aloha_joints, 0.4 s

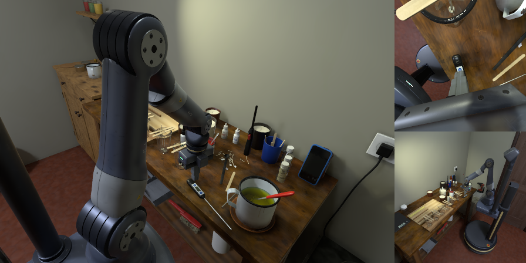R joints -12 22 112 0 47 -68, 384 69 60, 0 0 -100, 98 -18 0, 0. Torso joints 532. Base. Camera -37 -328 618, 61 58 -54, 71 -71 4
[-0.211, 0.379, 1.950, -0.003, 0.812, -1.180, 0.00, 0.532, 0.000, 0.000, 0.000]

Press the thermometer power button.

[-0.209, 0.406, 1.961, 0.002, 0.772, -1.185, 0.00, 0.532, 0.000, 0.000, 0.000]
